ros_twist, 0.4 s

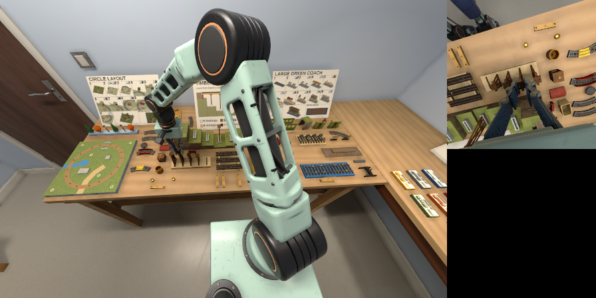R 442 322 121, 1 1 -100, 0 100 1, 18. Base. Camera -5 131 699, 61 -4 -79, -6 -100 0

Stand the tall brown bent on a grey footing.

twist: {linear: {x: 0.000, y: 0.000, z: 0.037}, angular: {x: 0.00, y: 0.00, z: 0.00}}
gripper: {position: 0.013}
cmd_vel: {linear: {x: 0.000, y: 0.000}, angular: {z: 0.000}}
